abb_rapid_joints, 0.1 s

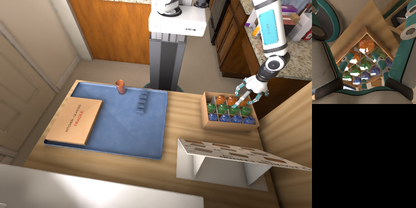R joints -53 55 83 0 42 59, 433 492 916, 0 0 -100, 99 -11 0, 158, tips 0 -118 127, 111 -36 129, 20 27 154, -69 95 129, -37 -12 152. Torso joints 806. Base. Camera 986 47 1552, -56 -6 -83, -14 99 2
MoveAbsJ [-52.7,55.2,82.5,0.1,41.8,59.0], vmax, fine, tool0;
g_MoveTo 158.1;
Set_thumb [0.0,-118.4,126.9];
Set_index [111.5,-36.0,129.5];
Set_middle [20.2,27.4,153.5];
Set_ring [-69.0,94.7,129.3];
Set_little [-36.6,-12.4,151.5];
Set_torso [805.8];
Set_base [0.0,0.0,0.0];

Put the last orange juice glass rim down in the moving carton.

MoveAbsJ [-49.9,50.0,91.8,0.2,37.9,57.8], vmax, fine, tool0;
Set_thumb [0.0,-118.5,126.8];
Set_index [111.4,-36.0,129.5];
Set_middle [20.1,27.4,153.5];
Set_ring [-69.4,95.1,128.8];
Set_little [-37.6,-12.3,149.5];
